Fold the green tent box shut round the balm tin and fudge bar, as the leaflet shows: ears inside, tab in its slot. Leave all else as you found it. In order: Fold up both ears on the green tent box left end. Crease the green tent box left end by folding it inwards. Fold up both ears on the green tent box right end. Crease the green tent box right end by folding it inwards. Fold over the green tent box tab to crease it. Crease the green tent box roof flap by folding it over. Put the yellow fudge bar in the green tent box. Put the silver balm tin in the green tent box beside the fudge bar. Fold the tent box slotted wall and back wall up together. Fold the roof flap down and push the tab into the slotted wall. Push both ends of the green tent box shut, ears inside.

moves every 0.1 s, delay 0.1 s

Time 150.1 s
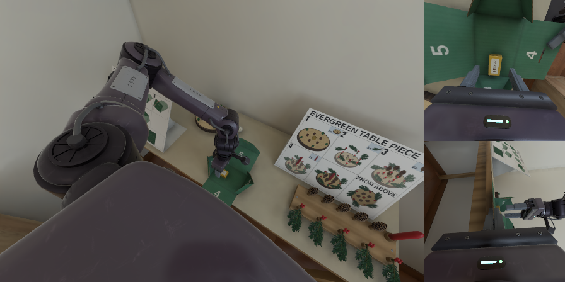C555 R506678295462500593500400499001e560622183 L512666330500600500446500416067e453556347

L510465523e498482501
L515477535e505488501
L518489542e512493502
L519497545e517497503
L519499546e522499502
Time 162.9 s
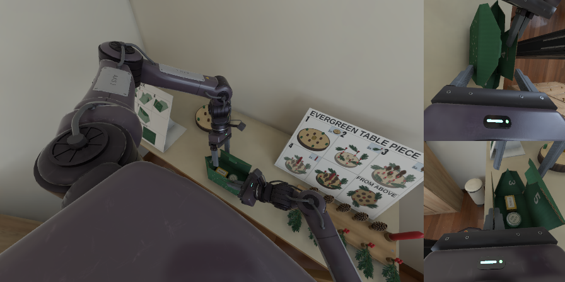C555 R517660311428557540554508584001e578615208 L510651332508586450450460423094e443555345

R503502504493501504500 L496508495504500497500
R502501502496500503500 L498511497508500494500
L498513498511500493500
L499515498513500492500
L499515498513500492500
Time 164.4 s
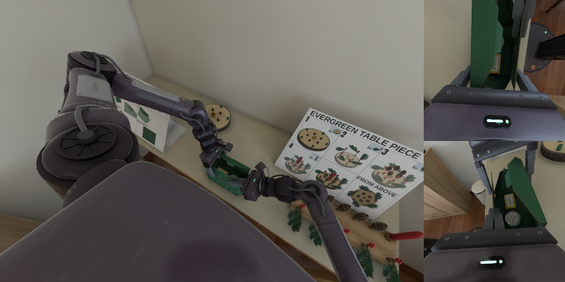C555 R518660312425556534552520583001e578613215 L508665331529594482446500416094e426557338

hold
R500499499501500500515
hold
hold
hold
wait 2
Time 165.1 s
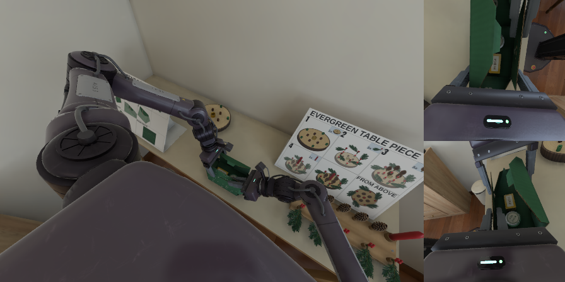C555 R518660312425556535552519583016e578613215 L508664331529594482446500416095e426557338

R500499498
R504490497500501500500
R509479495
R511473494
R511473494
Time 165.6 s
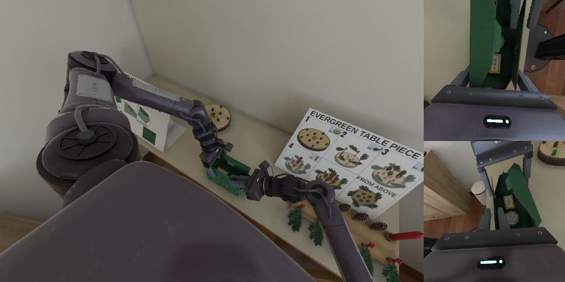C555 R521654311425556536553519582016e580613213 L508664331529594481446500416094e426557338

R507482495
R502492497
hold
hold
R496499502500500498484 L500500499500500500490
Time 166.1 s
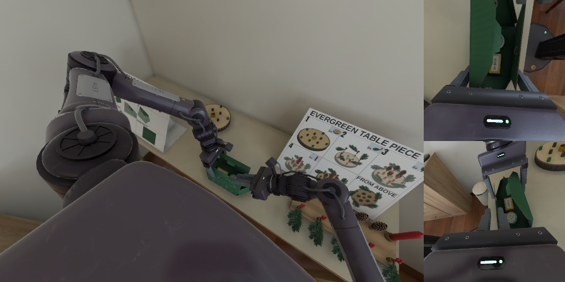C555 R523648310425556535553519582016e583612212 L508664331529594481446500416094e426557338

R492499505500500495500 L501500499500500500490
R489498507500499493500 L501500500500500500490
R487497509501499492500
R486498509501500492500 L501499499500500500490
R486498509501500492500 L500499498500500500490
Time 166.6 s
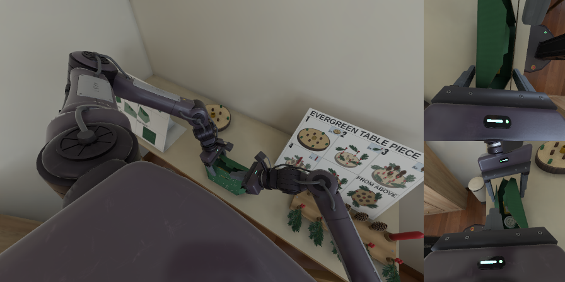C555 R518647314431564535554513583000e581611217 L508665331529594481446500416085e427557338

R487497509500499492500 L500499499501500500490
R487497509500499492500 L500499499501500500490
R487497509501499492500
R488498508501499492500 L500499499500500500490
R490498506500500493500 L500499498500500500490
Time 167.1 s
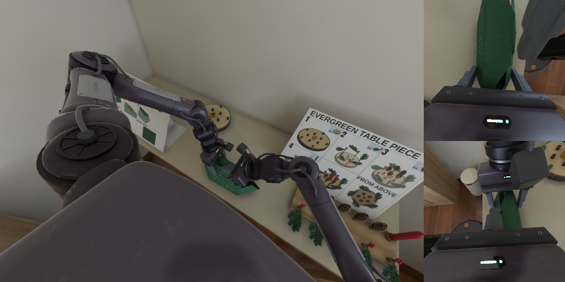C555 R511646320441573535554504584000e578609226 L509665331529594482446500416071e427557338

R492498504500500495500 L500499498500500500490
R496498503
hold
R500499498
hold
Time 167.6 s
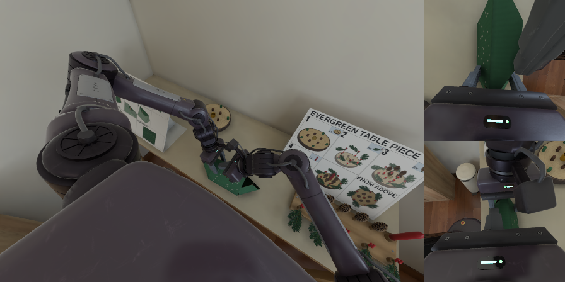C555 R508646322446577535554500584000e576607231 L509665331529594482446500416061e427557338

hold
L500499499
hold
R499499498
hold
hold
R500499498
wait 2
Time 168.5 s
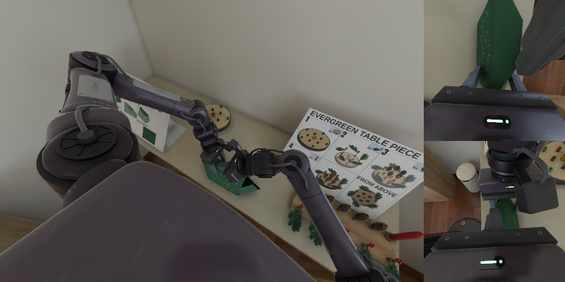C555 R508646322446576535554500584000e576607231 L509665331529594482446500416061e427557338

R499503497 L500500498
R498507495500499500500 L499501498
R497508494500498500500 L499503498
R497508494501498500500 L499504498
R498510495 L499503498
